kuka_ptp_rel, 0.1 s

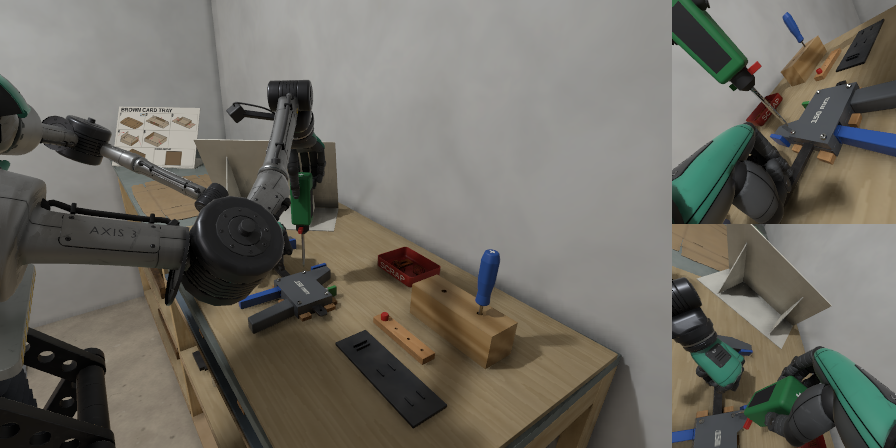R joints 68 10 -51 81 56 -80 -1, 542 71 250, 4 -2 -100, 58 82 1, 35, tips 18 21 124, 21 72 126, 4 71 125, -13 69 122, -27 66 109. L joints 62 57 -89 102 41 -19 32, 515 133 41, 23 -17 -96, -75 60 -28, 0, tips 21 -44 81, 17 -51 125, 6 -43 74, -10 -40 66, -22 -38 59. Torso joints 340. Base. Camera 190 -629 508, 49 77 -40, 84 -53 0

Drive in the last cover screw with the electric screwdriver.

R: PTP_REL {A1 0.09, A2 0.52, A3 0.09, A4 0.78, A5 -1.40, A6 -0.56, A7 2.76}
R: GRIP(20.5)
L: PTP_REL {A1 0.24, A2 0.27, A3 -0.05, A4 0.36, A5 0.25, A6 -0.16, A7 -0.10}
